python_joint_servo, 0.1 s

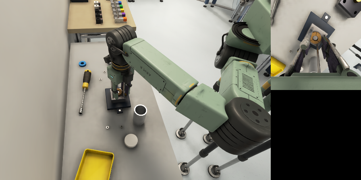R joints -75 100 82 117 77 92 -3, 636 115 65, 0 0 -100, -64 -77 0, 38. Torso joints 602. Base. Camera 575 513 584, 0 -63 -78, -99 -11 8
arm.servo_j([-1.316, 1.750, 1.435, 2.041, 1.347, 1.610, -0.044])
arm.gripper.move(0.038)
torso.move(0.602)
base.move(0.000, 0.000, 0.000)

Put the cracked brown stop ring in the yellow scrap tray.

arm.servo_j([-1.313, 1.749, 1.437, 2.041, 1.348, 1.608, -0.046])
arm.gripper.move(0.027)
